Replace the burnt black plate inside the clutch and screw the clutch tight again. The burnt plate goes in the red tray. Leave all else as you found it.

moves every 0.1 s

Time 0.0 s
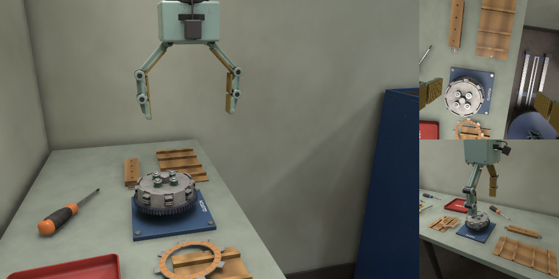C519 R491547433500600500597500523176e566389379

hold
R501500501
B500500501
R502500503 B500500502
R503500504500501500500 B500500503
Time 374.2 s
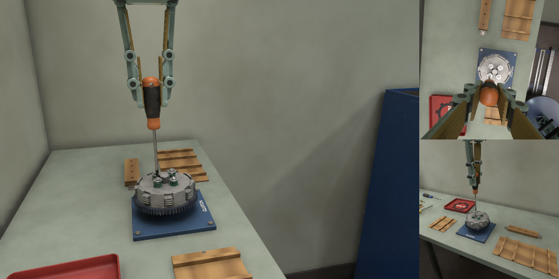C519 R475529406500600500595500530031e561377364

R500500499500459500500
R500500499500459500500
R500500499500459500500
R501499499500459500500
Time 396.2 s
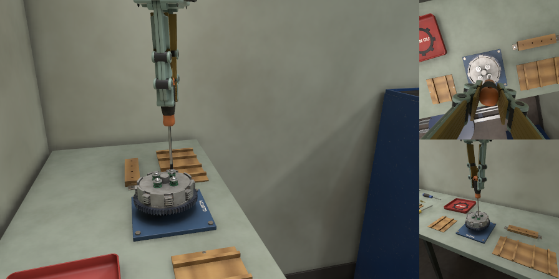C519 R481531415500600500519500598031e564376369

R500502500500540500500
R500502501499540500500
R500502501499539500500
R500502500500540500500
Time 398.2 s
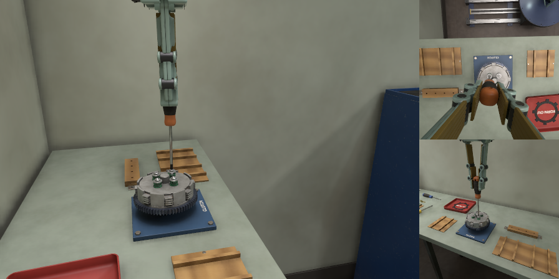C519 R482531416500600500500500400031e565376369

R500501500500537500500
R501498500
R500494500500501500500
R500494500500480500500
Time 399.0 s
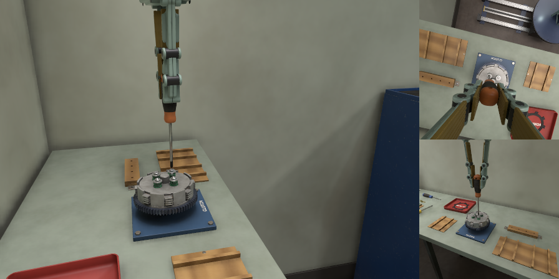C519 R482529416500600500540500408031e565376369

R499500500500459500500
R499499500500459500500
R499499500500459500500
R499500499500459500500
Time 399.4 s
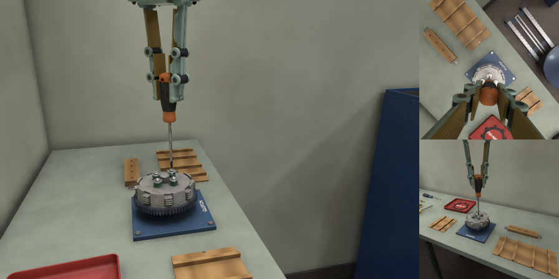C519 R481529416500600500586500449031e565376369

R499500499500459500500
R499500499500459500500
R500499500500459500500
R500500500500459500500
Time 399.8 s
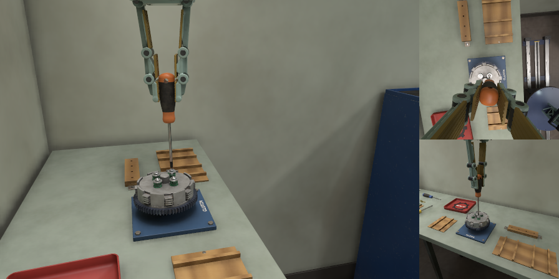C519 R481529416500600500600500509031e565376369

R500500499500459500500
R499500499500459500500
R500499499500458500500
R500500499500458500500
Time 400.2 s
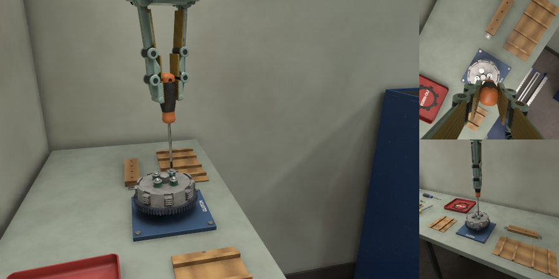C519 R481529415500600500575500566031e565376369

R501500499500459501500
R501500499500459500500
R501499499500459500500
R500500500500459500500
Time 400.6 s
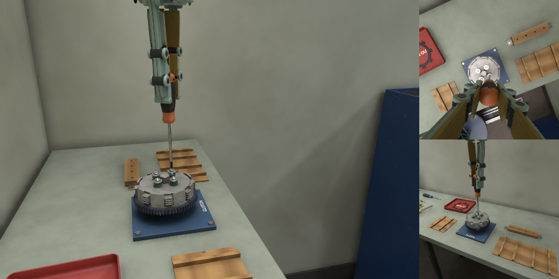C519 R481529415500600500523500597031e565376368

R501500500500459500500
R501500500500459500500
R501500500500459500500
R501500500500459500500
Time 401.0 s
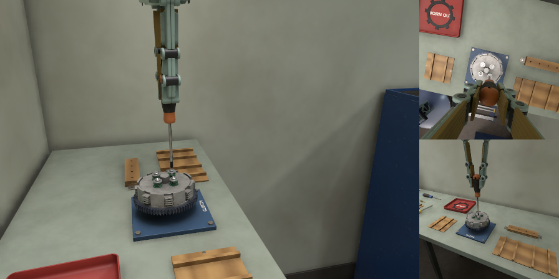C519 R481529415500600500461500592031e565376368

R501500500500459500500
R501500500501459500500
R501500500501459500500
R501499500500459500500
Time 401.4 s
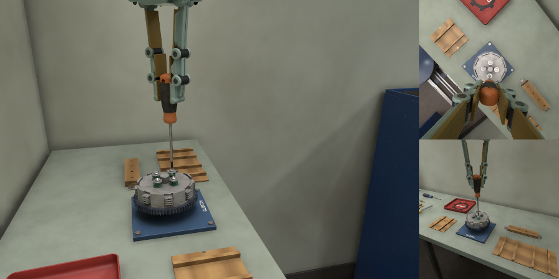C519 R482529415500600500415500552031e566376368

R501500500500461500500
R500502500500473500500
R500504500500487500500
R500505501500495500500
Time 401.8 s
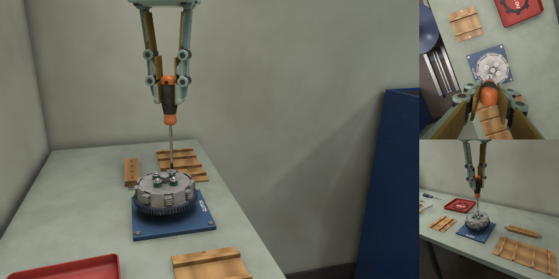C519 R482530415500600500402500521031e565376368

R500504500
R500502500
hold
hold
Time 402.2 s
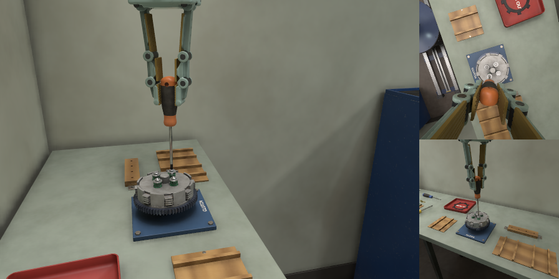C519 R482531415500600500402500520031e565376368

R500502500500517500500
R500502499500534500500
R500502499500540499500
R499502500499541499500
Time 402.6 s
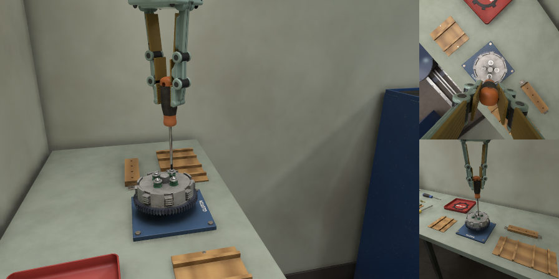C519 R482531415500600501421499562031e565376368

R499502500499541500500
R500502500499541500500
R499502499500541500500
R499502500500541500500
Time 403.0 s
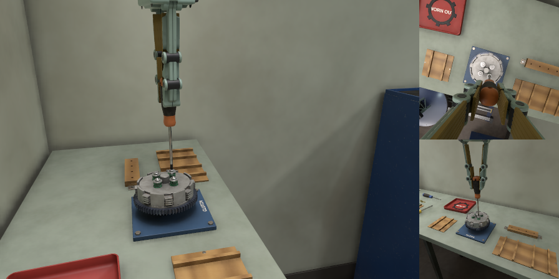C519 R481531415500600501464499593031e565376368

R499502500499541500500
R499502501499541500500
R499502500499542500500
R500502500500542500500
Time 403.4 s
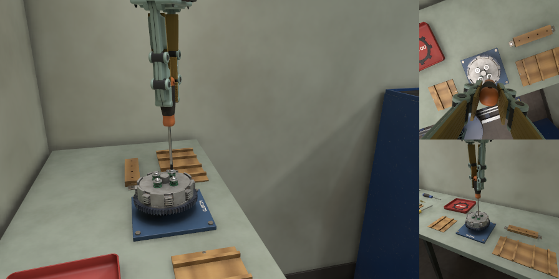C519 R481531415500600500532500595031e564377369

R500502500500541500500
R500502501499541500500
R499502501499541500500
R500502500500541500500
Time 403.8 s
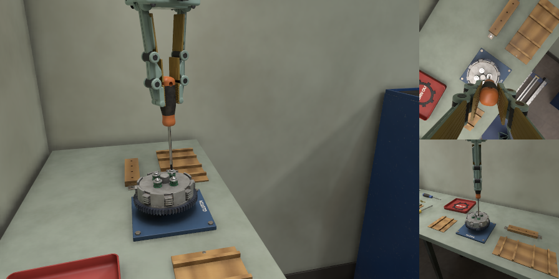C519 R481531416500600500580500560031e564377369

R500502500500541500500
R500502501500541500500
R501502501499541501500
R501502501500541501500
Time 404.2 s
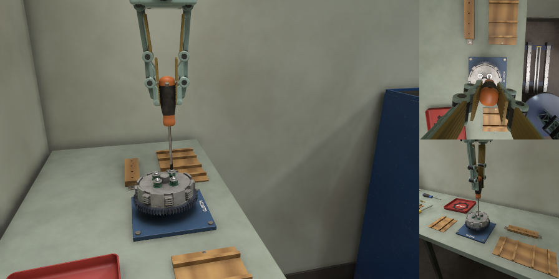C519 R481531416500600500600500503031e564377369

R500502500500541500500
R500502500500541500500
R500502501500541500500
R501502501500541501500
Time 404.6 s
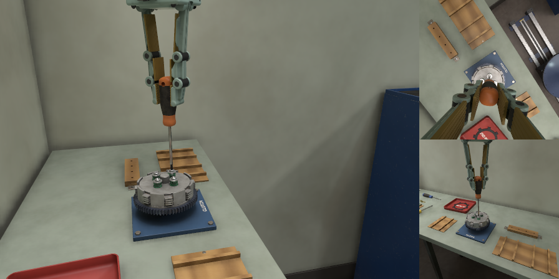C519 R481531416500600500584500446031e564377369

R501502501500541500500
R501502500500541500500
R501502500500541500500
R501502500500542500500
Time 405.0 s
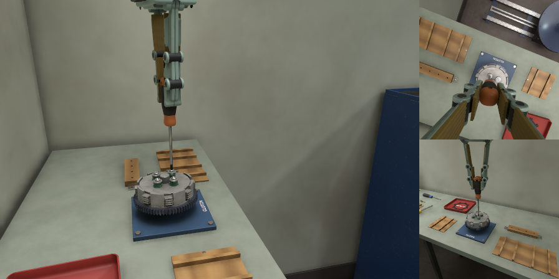C519 R482531416500600500538500407031e564377369

R501502500500542500500
R501502500500541500500
R501502499500541500500
R501500499500530500500
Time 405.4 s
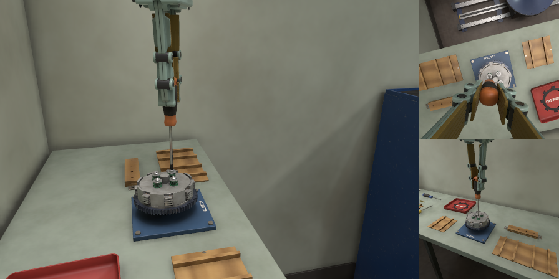C519 R482531416500600500479500402031e565376369

R500496500500511500500
R499494500500490499500
R499495500500472499500
R499499500500462500500
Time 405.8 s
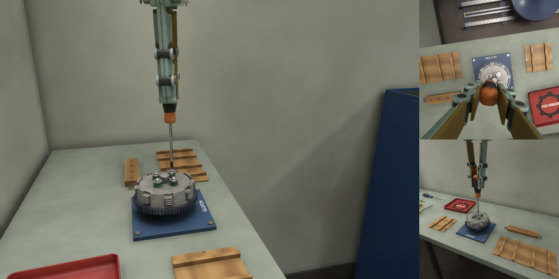C519 R482529416501600500503500400031e565376369

R499500501500459500500
R499499501500459501500
R499500500500459500500
R500499500500459500500
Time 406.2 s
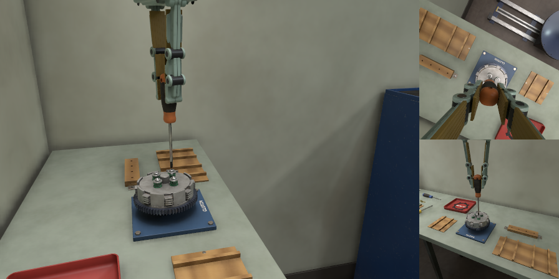C519 R481529416500600500560500420031e565376369

R499500500500459500500
R499500500500459500500
R499500499500459500500
R500500499500459500500
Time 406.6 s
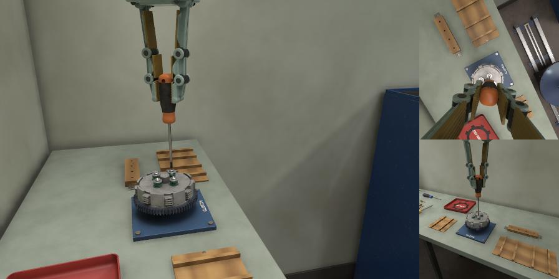C519 R481529416500600500593500463031e565376369

R500499499500459500500
R499500499500459500500
R499500499500459500500
R500500500500459500500
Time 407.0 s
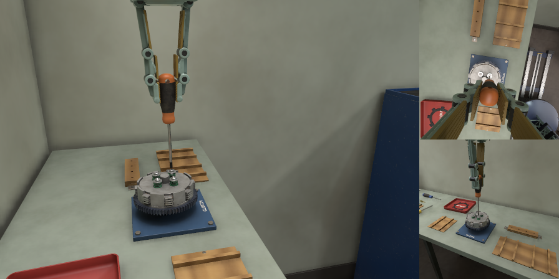C519 R481529416500600500595500532031e565376369

R501499500500459500500
R500499499500459500500
R500500499500459500500
R500500499500459500500
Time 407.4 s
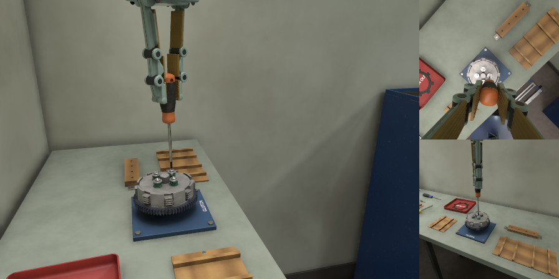C519 R481529415500600500558500581031e565376369

R501500499500459500500
R501500499500459500500
R501500500500459500500
R501500500500459500500
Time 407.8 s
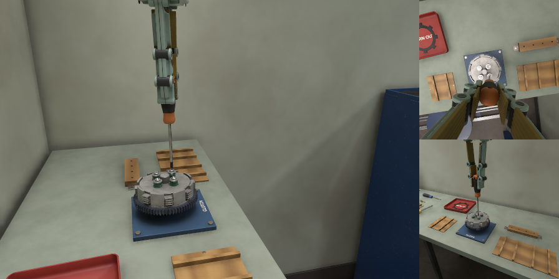C519 R481529415500600500500500600031e565376368

R501500500500459500500
R501500499500458500500
R501499500500458500500
R501499500500459500500
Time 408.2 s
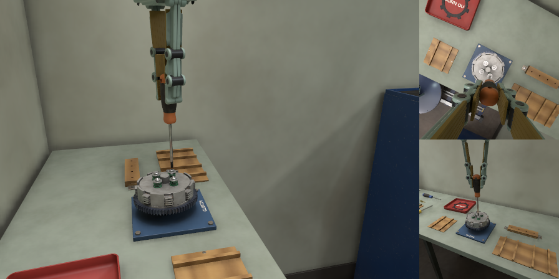C519 R482529415500600500441500580031e565376368

R501500500500459500500
R501500500500459500500
R501500501500459500500
R500501501500467500500
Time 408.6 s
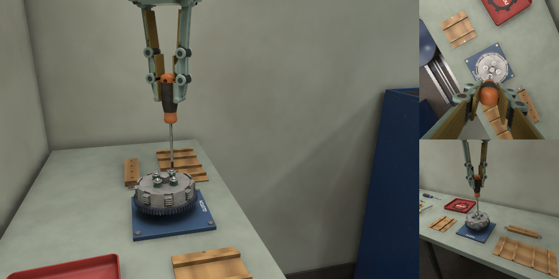C519 R482529415500600500405500532031e565376368

R500504500500481500500
R500505500500492500500
R500504500500497500500
R501503500500499500500
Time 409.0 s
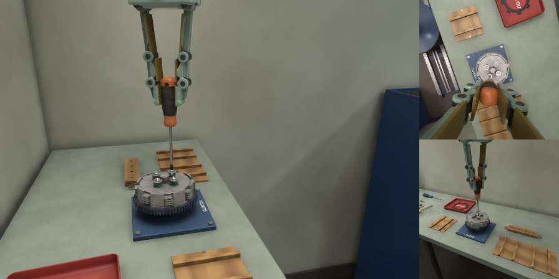C519 R482531415500600500402500520031e565376369

hold
hold
hold
R499502500500517499500
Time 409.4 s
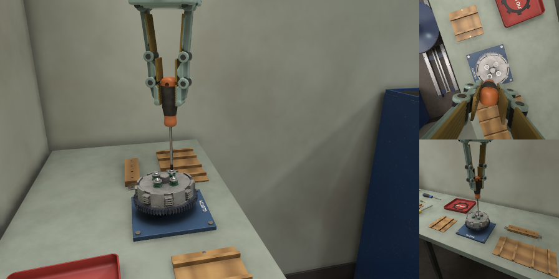C519 R482531415499600500403499522031e565376369

R499502499500534499500
R499502499500541500500
R500502500500541500500
R500502500499541500500
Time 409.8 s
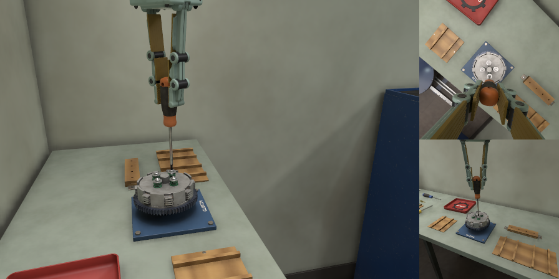C519 R482531415499600501432499573031e565376368

R499502500499541500500
R499502500499541500500
R499502500500541500500
R499502500499541500500
